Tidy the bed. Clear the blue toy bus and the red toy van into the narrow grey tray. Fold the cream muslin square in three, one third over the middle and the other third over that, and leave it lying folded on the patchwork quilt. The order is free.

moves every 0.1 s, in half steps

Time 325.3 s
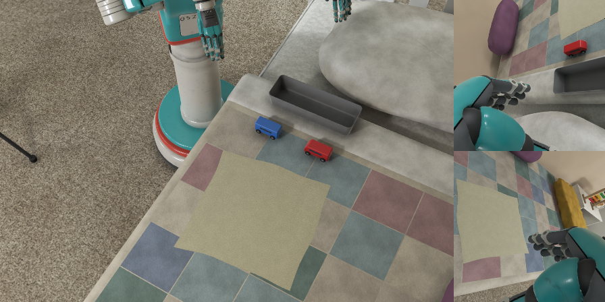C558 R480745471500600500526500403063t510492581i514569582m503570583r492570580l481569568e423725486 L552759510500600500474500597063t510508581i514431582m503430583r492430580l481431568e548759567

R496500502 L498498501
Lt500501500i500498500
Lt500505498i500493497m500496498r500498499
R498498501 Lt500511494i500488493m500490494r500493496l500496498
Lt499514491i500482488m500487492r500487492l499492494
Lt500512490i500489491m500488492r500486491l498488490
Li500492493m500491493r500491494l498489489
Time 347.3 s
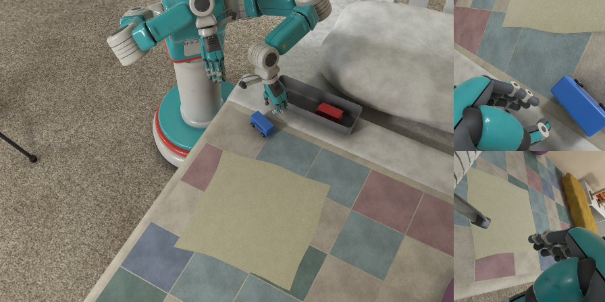C558 R479765471500600500526500403063t510492581i514569582m503570583r492570580l481569568e427750479 L513803471479596520432471567030t510484582i514446583m503442583r492437581l482439571e540758517

L548488540502482499500l500497499
L519496518502492499500l500499500
hold
hold
hold
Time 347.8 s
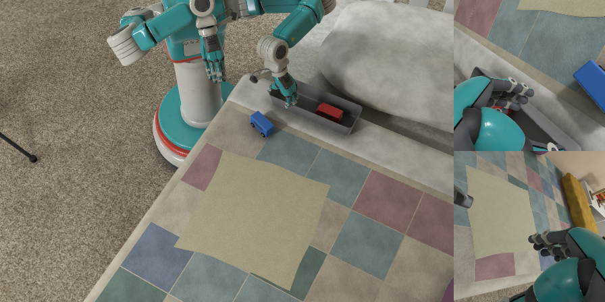C558 R480765471500600500526500403063t510492581i514569582m503570583r492570580l481569568e426750479 L518802474478596520428470563051t510500582i514438583m503438583r491437581l481437571e543758523

L494500501497516499500t500504500i500496500m500496500r500497500l500497499
L489502496494536501500
L484504494491552500500
L484504494489560500500
L482504493489564500500
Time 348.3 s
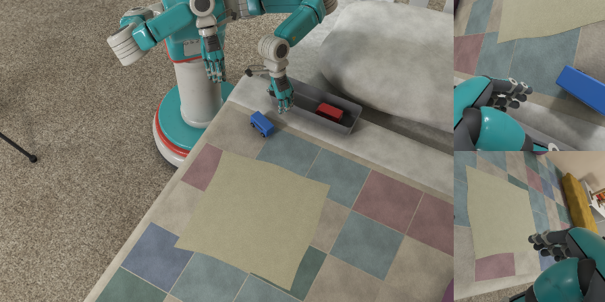C558 R480765471500600500526500403063t510492581i514569582m503570583r492570580l481569568e427750479 L515803473485597520458475587059t510504582i514434583m503434583r491435581l481435569e545760525

L482504493489564500500
L480504494489564500500
L482504495487564501500
L482504495487564499500e506520499
L482504493488564499500e506524493
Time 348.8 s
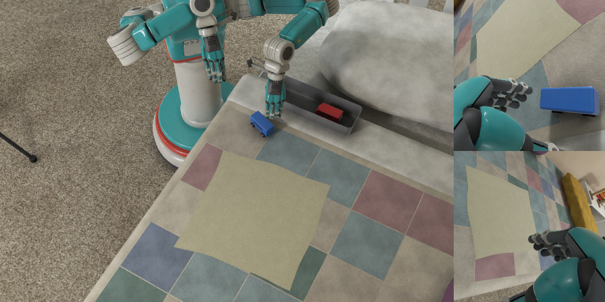C558 R480765471500600500526500403063t510492581i514569582m503570583r492570580l481569568e427750479 L511805471496599515514486598059t510504582i514434583m503434583r491435581l481435569e547763526

L482506493489564500500e502518490
L482506493489564500500e499512487
L482506495488566499500e498512486
L482506495488564499500e499520483
L485510496489558500500e499522483
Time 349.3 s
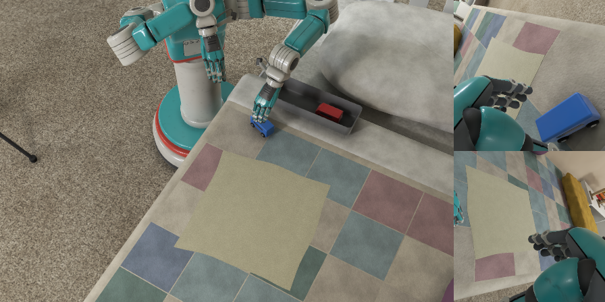C558 R480765471500600500526500403063t510492581i514569582m503570583r492570580l481569568e427750479 L506807468502600506566494575059t510504582i514434583m503434583r491435581l481435569e547768524

L488518497491548500500e497514484
L491528500494530501500e493502485
L494540501e497508488
L498546501e497512488
L499544503e497508488
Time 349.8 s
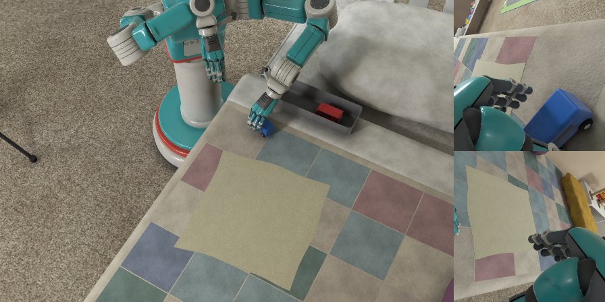C558 R480765471500600500526500403063t510492581i514569582m503570583r492570580l481569568e427750479 L505816468502600502578497562059t510504582i514434583m503434583r491435581l481435569e547770522

L499538503e495504489
L498528501e494502487
L498514501
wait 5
L496498502
hold
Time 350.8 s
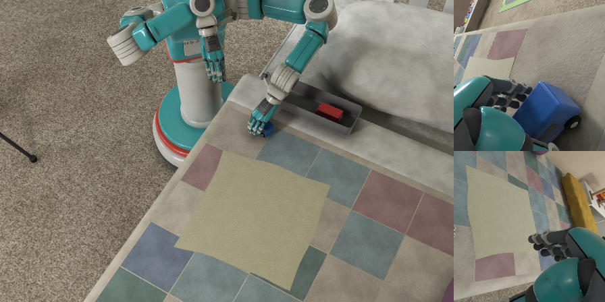C558 R480765471500600500526500403063t510492581i514569582m503570583r492570580l481569568e426750479 L505821468502600502578497562059t510504582i514434583m503434583r491435581l481435569e546770520

hold
hold
Lt500489500i500511500m500512500r500511500l501509503
Ll501511503
Lt500491499i500510499m500512499r500510500l500512502
Lt500493499i500510499m500512499r500512500l499509499
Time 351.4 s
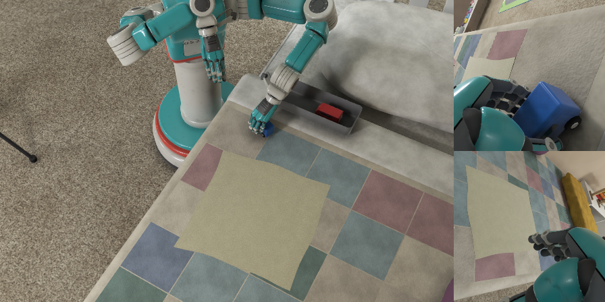C558 R480765471500600500526500403063t510492581i514569582m503570583r492570580l481569568e426750479 L505821468502600502578497562036t510493582i514446583m503448582r491446581l482449574e546770520

Lt500490500i500505500m500505500r500505500
Lt500496500i500505500m500504500r500506499l500503498
Lt500501500i500501500m499500500r500505499l500501499
Lt500490498i500506499m500504499l500503500
Lt502476493i499511497m500506498r501503499l500502500
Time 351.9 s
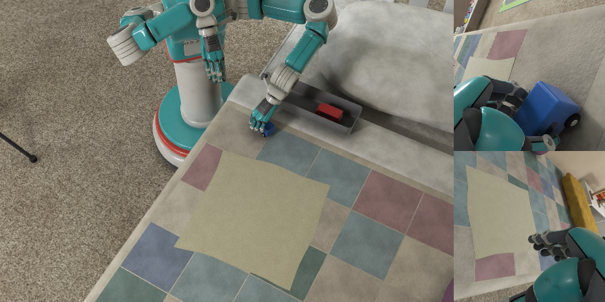C558 R480765471500600500526500403063t510492581i514569582m503570583r492570580l481569568e426750479 L505821467502600502578497562026t510489582i514452582m502453582r491454580l482454572e546770520

Lt503470489i499514496m501508498r501504499
Li499515496r501505499
Lt501471489i500517495m500510497l500503500
hold
hold
Lt500474490i500515495m501508497
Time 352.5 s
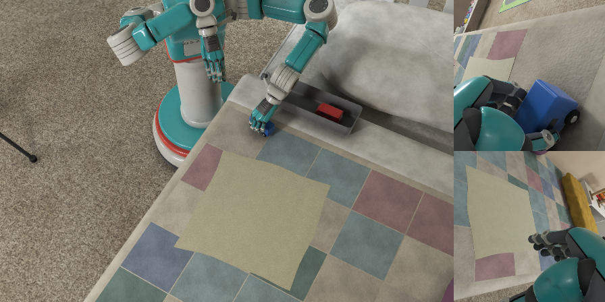C558 R480765471500600500526500403063t510492581i514569582m503570583r492570580l481569568e426750479 L505821467502600502578497562024t512487582i514453583m502454582r492455580l481456572e546770520

L496496502t498479493i500512497m501507498l501501500
L496480502t498481495i500510498m501506499r500503499
L499460503t497482496m500505499
L499440503t498483496i499509498l500501500
L499430503t498484496i499507498m500504498r500502499
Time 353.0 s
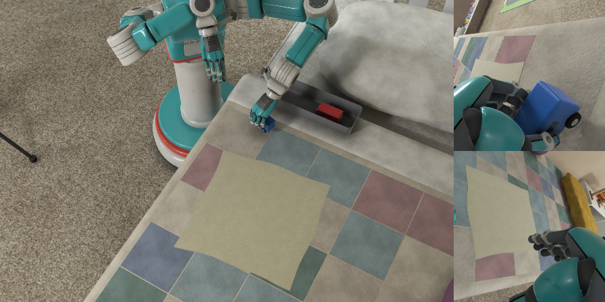C558 R480765471500600500526500403063t510492581i514569582m503570583r492570580l481569568e426750479 L505814468502600502578497562025t510489582i514453583m503454583r492455580l482456572e546768522

L509432511500496500500t498486497i500506499m500503499r500502500l500500499
L525440522500490500500t499480494i500509497m500505498l500501500
L548462538500480500500t501471489i500514495m500508497r500504499
L567484551499472498500t502470488i499516495m501509497r501505498l501501500
L577496560501468497500t502470488r501506498l501502500
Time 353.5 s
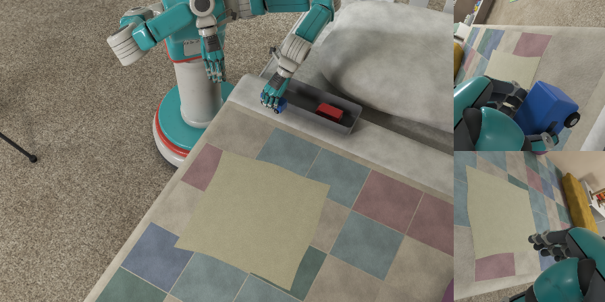C558 R480765471500600500526500403063t510492581i514569582m503570583r492570580l481569568e427750479 L515802474502600502569497572025t510488582i514453582m502454582r491455580l482455572e550767534

L578502562502468499500r501505499
L571510556500470500500t501471488m500509497
L558516546500476500500t499475491i500513496m500508497r500504499
L534522527502486499500t498479494i500511497m500506498
L511526510t497483496i501509498m500505499r500503499
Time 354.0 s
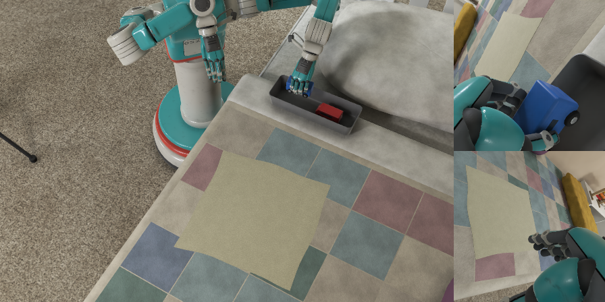C558 R480765471500600500526500403063t510492581i514569582m503570583r492570580l481569568e426750479 L532805487501600503551497586025t511488582i513453583m503454582r491455580l482456572e552778551

L499518503t497485497i501507499
Lt497487497i500506499m500504499
Lt498487497i500505499m500503499r500502500l500501500
Lt499485497i500506499
Lt500476493i500510497m501506498r500503499
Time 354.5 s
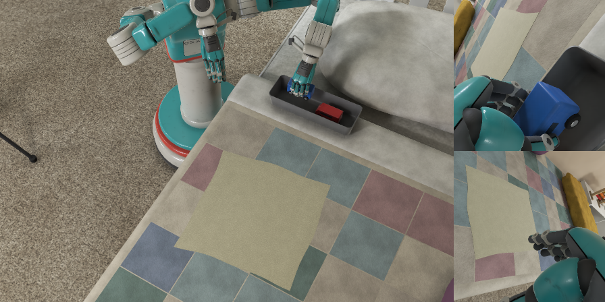C558 R480765471500600500526500403063t510492581i514569582m503570583r492570580l481569568e426750479 L532808487502600503551496586026t510489582i515453583m502454583r491454581l482456573e552779552

L499504503t502469488i499515495m501508497r501505498l501502499
L499516503t502469488
L498526501t502468487i499516495m500510497
L498534501l500501500
L498536501t501471489i499515495m500509497r500504499
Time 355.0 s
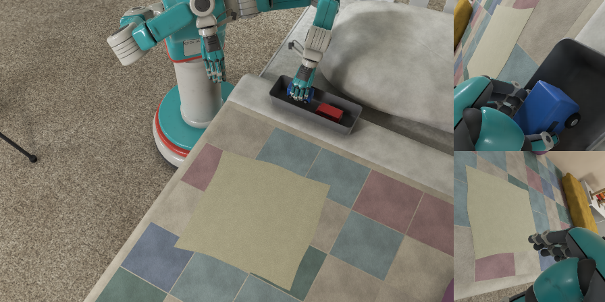C558 R480765471500600500526500403063t510492581i514569582m503570583r492570580l481569568e426750479 L532813487502600503551496586024t510488582i515454583m503454583r492455580l482456572e552780552

L497530503t500477493i499511497m500507498r500502500
L497520503t499483496i499508498m500506498l500501500
L498512501t499487497i500506498m500504498r500502500
L498506501t499489498i500505499m500504499
Lt499491498i500504499m500503499
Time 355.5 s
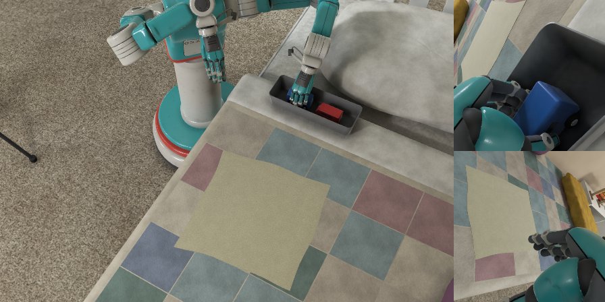C558 R480765471500600500526500403063t510492581i514569582m503570583r492570580l481569568e426750479 L532819487502600503551496586026t510489582i514453583m502454583r491455581l482456572e552781552

Lt499485497i500507499m500505499r500503499
Lt501475493i500512497m501507498r501504499
L498498501t502467488i499516495m501510497r501505498
Lt501475492i499512496m501507497r500504499
Lt500492498i500504499m500502499r500501500
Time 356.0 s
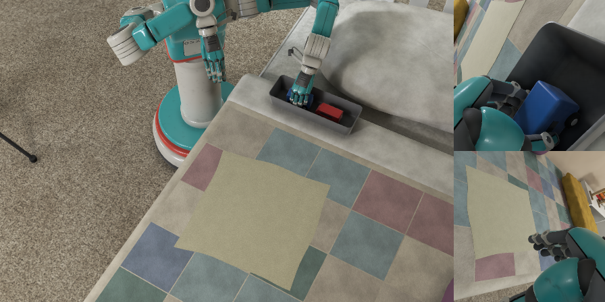C558 R480765471500600500526500403063t510492581i514569582m503570583r492570580l481569568e426750479 L532819487502600503551496586025t510488582i514453583m503454583r492455580l482456572e552780552

Lt500502500i501499500m499499500r500499500l500499500
Lt500504500i500497500m499497500r500497500l500496500
Lt500505500i500495500m499495500r500494500l500494500
Lt500505500i500492500m500492500r500490500l500489500
Lt500502500i500494500r500493500
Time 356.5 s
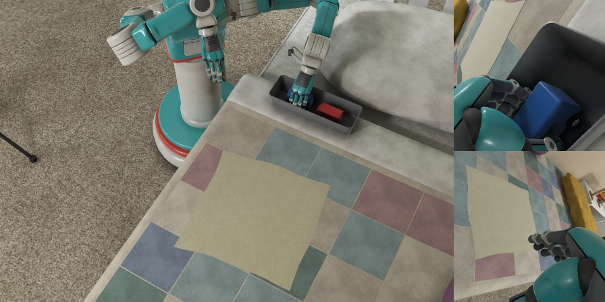C558 R480765471500600500526500403063t510492581i514569582m503570583r492570580l481569568e426750479 L532819487502600503551496586036t510494582i514448583m502449583r491449581l482449572e552780552

Lt500499500i500497500m501496500
Lm501497500
hold
hold
L499464503
L499428503t499500500
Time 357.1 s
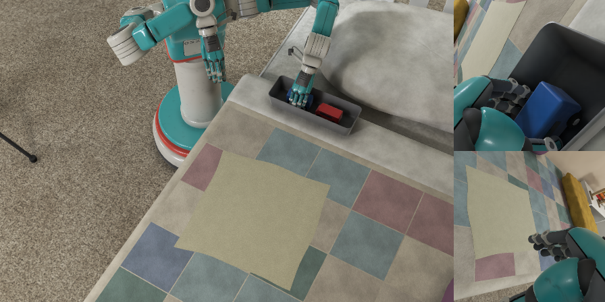C558 R480765471500600500526500403063t510492581i514569582m503570583r492570580l481569568e426750479 L532816487502600503551496586039t510493582i514445583m503444583r491445581l482444572e552780552

L496412502m500501500
L496418502
L497448503
hold
L498496501
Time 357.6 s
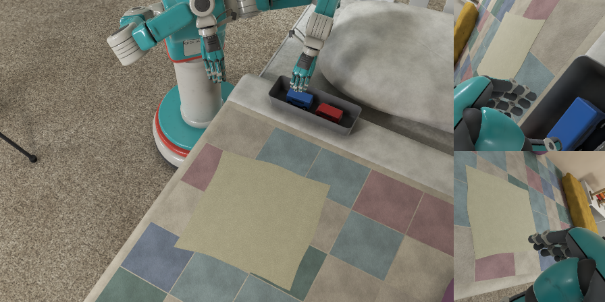C558 R480765471500600500526500403063t510492581i514569582m503570583r492570580l481569568e426750479 L532801487502600503551496586038t510493582i514445583m503445583r491445581l482444572e552777551

hold
hold
hold
R502502505505498496500
R512508512513498490500e501506497
R521514521521496484500e501506497
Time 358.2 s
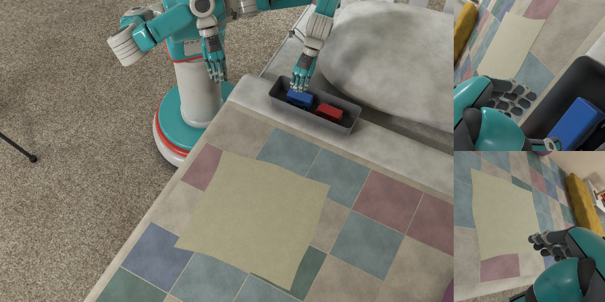C558 R481766472503600504527503404063t510492581i514569582m503570583r492570580l481569568e426750478 L532801487502600503551496586038t510493582i514445583m503445583r491445581l482444572e552777551

R529516531531496477500e502508495
R538516540542496470500e502508495
R545514552554500465500e501510493
R549506561568504461500e503512492
R552494567582510457500e502516490
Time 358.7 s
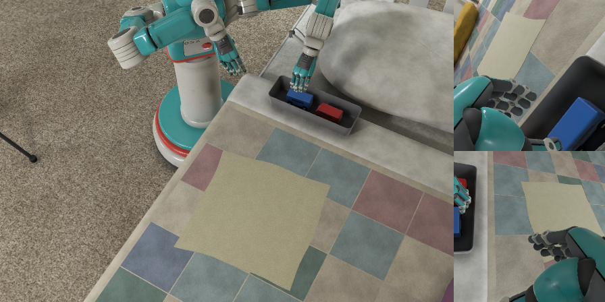C558 R493769484529585544533534412063t510492581i514569582m503570583r492570580l481569568e426752477 L532801487502600503551496586038t510493582i514445583m503445583r491445581l482444572e552777551

R552478569595518458500e500516491
R552460562608526458500e500516491
R552440547620534460500e500518491
R549426522631542465500e502520490
R545418489640548470500e501524488
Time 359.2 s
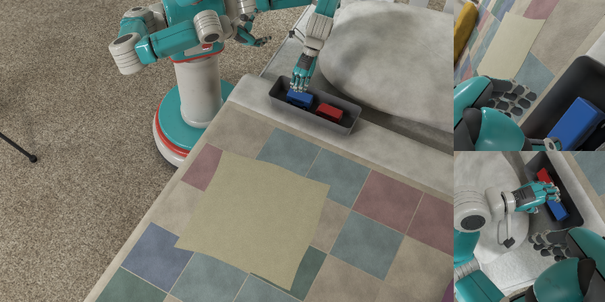C558 R508756498566498575540586467063t510492581i514569582m503570583r492570580l481569568e426755475 L532801487502600503551496586038t510493582i514445583m503445583r491445581l482444572e552777551

R539418454647552476500e501524488
R531434416653556480500e500524489
R521458385655562484500
R509492363656566487500
R494526354652568487500
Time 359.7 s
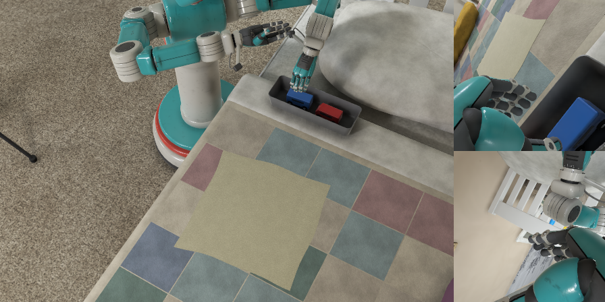C558 R516741471575439474564556553063t510492581i514569582m503570583r492570580l481569568e426760473 L532801487502600503551496586038t510493582i514445583m503445583r491445581l482444572e552777551

R479562356646570489500e503522492
R462592370636572492500e505524491
R447612392627576494500e501522493
R436622419615576497500e502516495
R431622448601574501500e500516496
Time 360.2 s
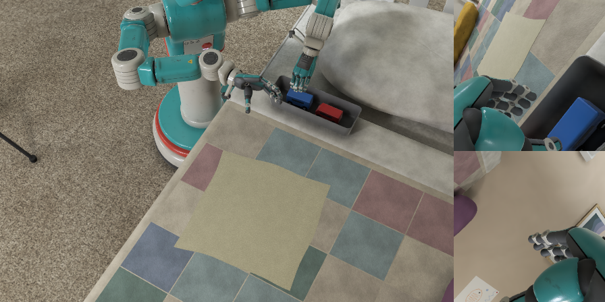C558 R504767438524519405597491523063t510492581i514569582m503570583r492570580l481569568e425764472 L532801487502600503551496586038t510493582i514445583m503445583r491445581l482444572e552777551

R426614472586572506500e503514497
R428602491573566507500e503514497
R434584503561558508500e501512497
R441566511549550511500
R451550513535540511500
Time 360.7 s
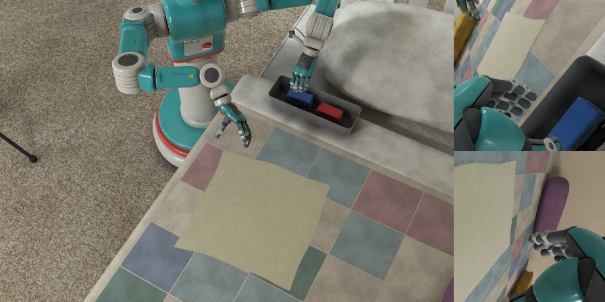C558 R486794436473573437593501462063t510492581i514569582m503570583r492570580l481569568e425767471 L532801487502600503551496586038t510493582i514445583m503445583r491445581l482444572e552777551

R464534514524528509500
R478520510516518506500
R489508505
hold
hold
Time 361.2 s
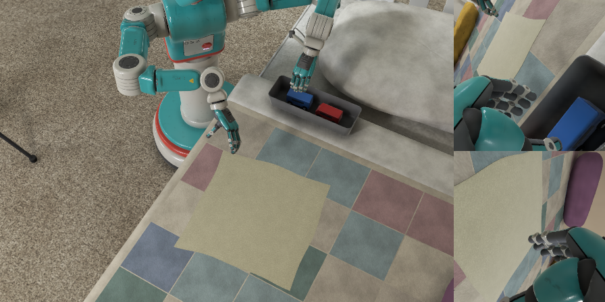C558 R480799438462578451586511450063t510492581i514569582m503570583r492570580l481569568e425768471 L532801487502600503551496586038t510493582i514445583m503445583r491445581l482444572e552777551

hold
hold
R497498503
R497496503
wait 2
R497524503t500502501i500498501m500498500r500498500l500498501
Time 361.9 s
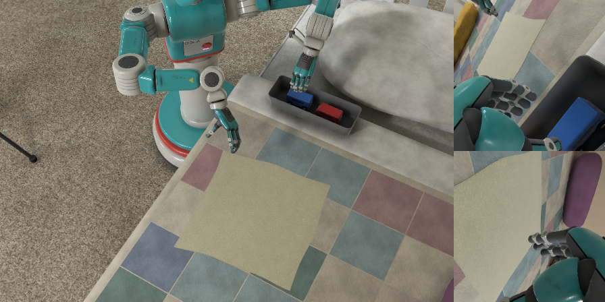C558 R480799438462578451586511450063t510492581i514569582m503570583r492570580l481569568e425768471 L532801487502600503551496586038t510493582i514445583m503445583r491445581l482444572e552777551

R497548503t500512501i500488501m500488500r500488500l500491504
R496558502m500488500r500488500
R496554502t500508500i500493500m500496500r500495500l500497502
R497534503t500512500i500496500m500498500r500497500l500497501
R499512503t500502500i500498500m500497500r500497500l501497501
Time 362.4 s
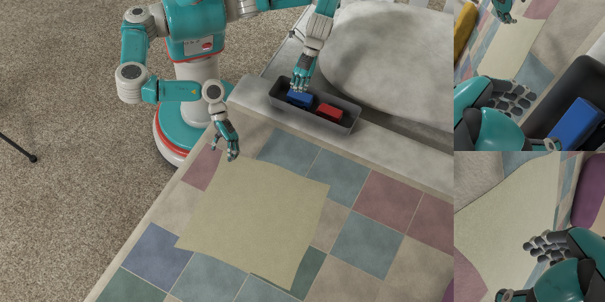C558 R480811438462578451586511450040t510508583i514557583m503560583r492559580l481560572e425775470 L532801487502600503551496586038t510493582i514445583m503445583r491445581l482444572e552777551

Rt501515498i500493499m500494499
Rt500497500i500500499m500497500l500498500
Rt500496500l500499500
R497518503i500503500e506506499
R499552503e508524499
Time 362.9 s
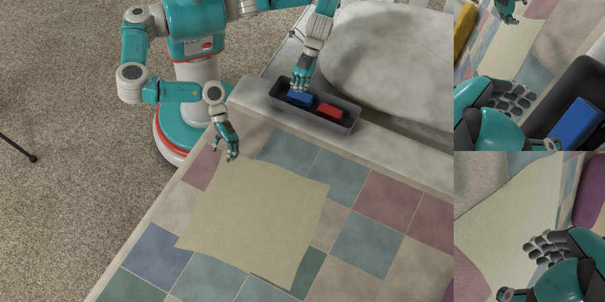C558 R480814439462578451586511450039t510507582i514556583m503556583r492556580l482557572e425775470 L532801487502600503551496586038t510493582i514445583m503445583r491445581l482444572e552777551

R499564503e508534499
R499552503
R499530503
hold
hold
hold
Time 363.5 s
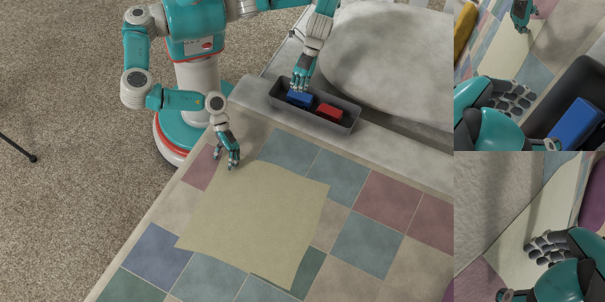C558 R480824439462578451586510450039t510506582i513556582m503556583r492556580l482557572e426781469 L532801487502600503551496586038t510493582i514445583m503445583r491445581l482444572e552777551

R493502510500502500500
R485500524
R478500543
R472500556i503497501
R474500555i503496501
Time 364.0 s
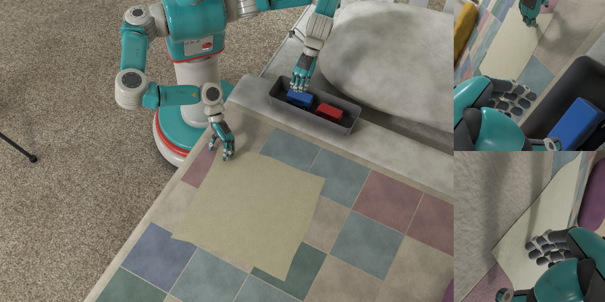C558 R476824448462578451586510449041t510506582i512560583m503556583r492556580l482557572e423781469 L532801487502600503551496586038t510493582i514445583m503445583r491445581l482444572e552777551

R477500547
R483500532i503494500
R490502517i503493500
hold
Ri503494500
Ri503493500
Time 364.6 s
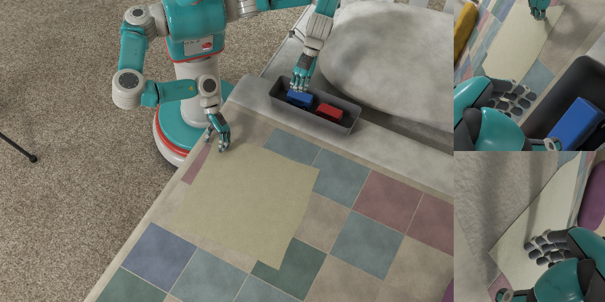C558 R474824453462578451586510449040t510506582i513558583m503556583r492556580l482557572e421781470 L532801487502600503551496586038t510493582i514445583m503445583r491445581l482444572e552777551

R496496502
R496472502i503493500
R496450502
R497458503i499502500
Ri498504500
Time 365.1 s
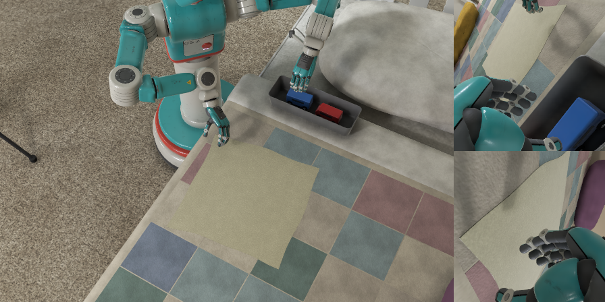C558 R474817453462578451586510449038t510506582i516552583m503556583r492556580l482557572e420778470 L532801487502600503551496586038t510493582i514445583m503445583r491445581l482444572e552777551

R498496501i498504500
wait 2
Lt500501500i500499500
Lt500504500i500496500m500498500r501504499l500501500
Lt500509500i501491500m500493500r501516493l502512499
Lt500512499i501490500m501488500r501527477l504525491
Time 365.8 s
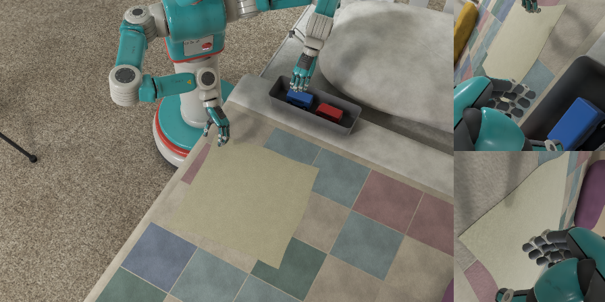C558 R474817453462578451586510449039t510506582i514555583m503556583r492556580l482557572e420778470 L532801487502600503551496586046t509497582i515440583m503442583r492451579l482447572e552777551

Lt501511499i501490499m501488500r501523467l504529475
Ll502517470
Lr500502488l501505479
Lr500500498l500500492
Lr500500498l500500497
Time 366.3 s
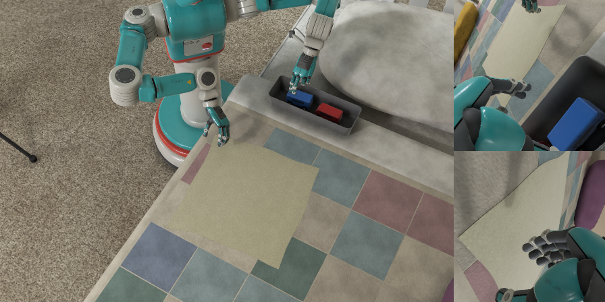C558 R474817453462578451586510449039t510506582i514555583m503556583r492556580l482557572e420778470 L532801487502600503551496586063t510508581i515431582m504430583r493474546l486475542e552777551

R492498488 Ll500499498
R481494462 Ll500499498
R467490436 Lr500500499
R459488418e461492506
R455488408e464492507
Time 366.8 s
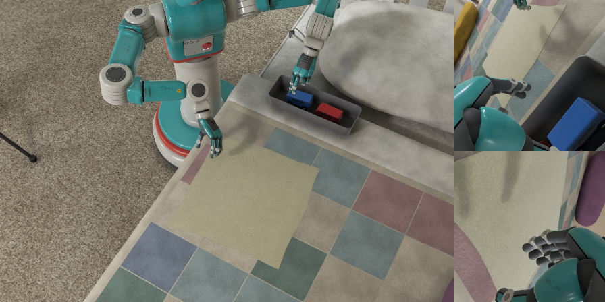C558 R468815441461578451586511449039t510506582i514555583m503556583r492556580l482557572e413777471 L532801487502600503551496586063t510508581i515430582m504430583r493474544l485474539e552777551

R453488405e478494505
R452488403e488500503
R453490405
R453492405
R453492405
